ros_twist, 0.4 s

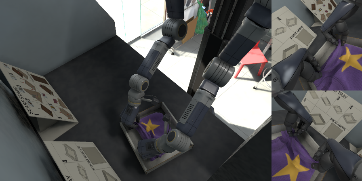R 520 32 818, -4 16 -99, 97 22 0, 5, tips 12 16 125, 19 34 118, 5 38 119, -13 47 122, -27 49 109. L 544 147 817, -10 -13 -99, -80 61 1, 2, tips 11 -17 125, 19 -31 116, 5 -37 120, -12 -47 122, -28 -49 110. Base. Camera 759 391 1738, -34 -47 -82, -77 64 -4

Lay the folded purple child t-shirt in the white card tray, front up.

right_twist: {linear: {x: 0.001, y: -0.001, z: 0.048}, angular: {x: 0.00, y: 0.00, z: 0.00}}
right_gripper: {position: 0.000}
right_thumb: {thumb_x: 0.000, thumb_y: 0.000, thumb_z: 0.000}
right_index: {index_x: 0.000, index_y: 0.000, index_z: 0.000}
right_middle: {middle_x: 0.000, middle_y: 0.000, middle_z: 0.000}
right_ring: {ring_x: 0.000, ring_y: 0.000, ring_z: 0.000}
right_little: {little_x: 0.000, little_y: 0.000, little_z: 0.000}
left_twist: {linear: {x: 0.000, y: -0.002, z: 0.047}, angular: {x: 0.00, y: 0.00, z: 0.00}}
left_gripper: {position: 0.000}
left_thumb: {thumb_x: 0.000, thumb_y: 0.000, thumb_z: 0.000}
left_index: {index_x: 0.000, index_y: 0.000, index_z: 0.000}
left_middle: {middle_x: 0.000, middle_y: 0.000, middle_z: 0.000}
left_ring: {ring_x: 0.000, ring_y: 0.000, ring_z: 0.000}
left_little: {little_x: 0.000, little_y: 0.000, little_z: 0.000}
cmd_vel: {linear: {x: 0.000, y: 0.000}, angular: {z: 0.000}}
